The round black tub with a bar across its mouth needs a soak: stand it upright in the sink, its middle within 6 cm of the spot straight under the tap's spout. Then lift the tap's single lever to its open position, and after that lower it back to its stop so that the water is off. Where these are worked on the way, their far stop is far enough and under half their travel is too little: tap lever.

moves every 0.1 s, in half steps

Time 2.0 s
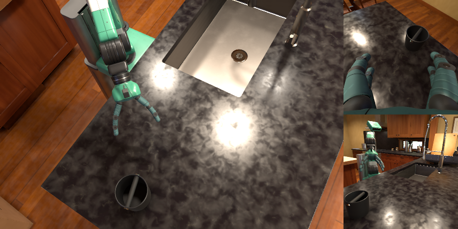C564 R450726350521565427406494468126t518426647i518574647m482574647r482426647e416671469

R445542411486520488500
R450542412487518490500
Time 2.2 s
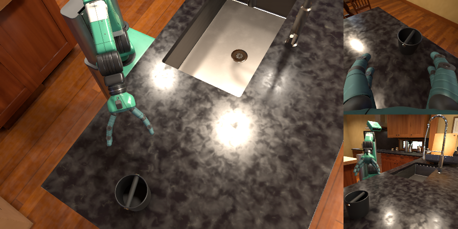C564 R445730341519561423403497474126t518426647i518574647m482574647r482426647e416672463

R457540417490518490500
R470536432492514493500
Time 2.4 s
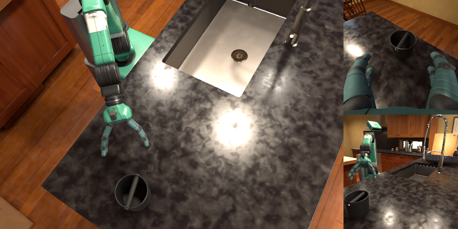C564 R441734333516558420402499480126t518426647i518574647m482574647r482426647e417674456

R484530449494508495500
R491520469
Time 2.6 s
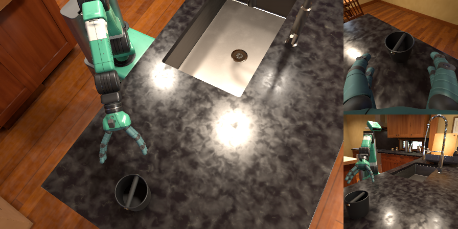C564 R440737328515556418402500482126t518426647i518574647m482574647r482426647e417675450

R497508487
hold
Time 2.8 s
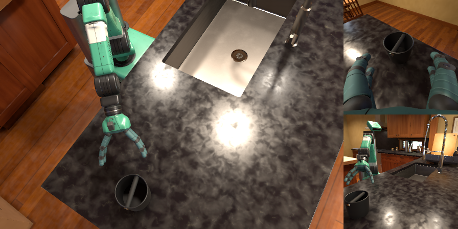C564 R439737327515556418402500482126t518426647i518574647m482574647r482426647e418676448

hold
hold
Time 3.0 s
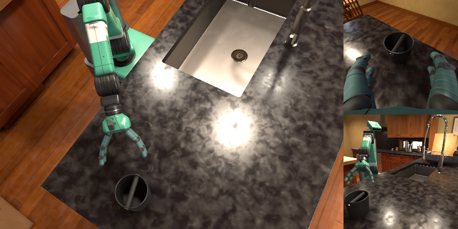C564 R440737328515556418402500482126t518426647i518574647m482574647r482426647e418676448

R504514482
R508528461503500500500
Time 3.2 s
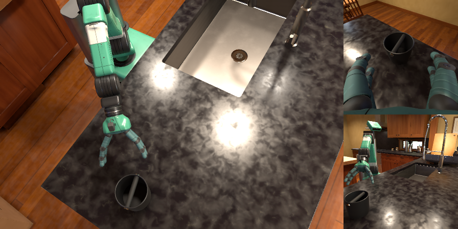C564 R440738327515555418402500482126t518426647i518574647m482574647r482426647e418676447

R513544442
R514550436503500500500
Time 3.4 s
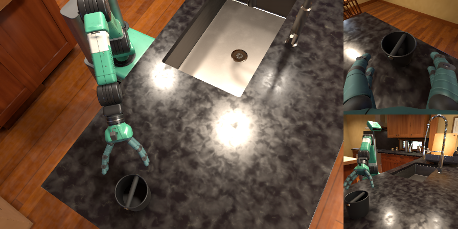C564 R441743320515557419402500482126t518426647i518574647m482574647r482426647e419679441

R516554435
R514556433498498501500
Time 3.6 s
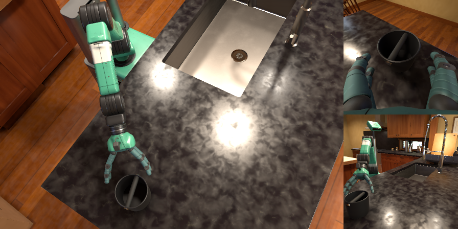C564 R443747315515557419402500482126t518426647i518574647m482574647r482426647e420682434

R514548439497498500500
R511540446
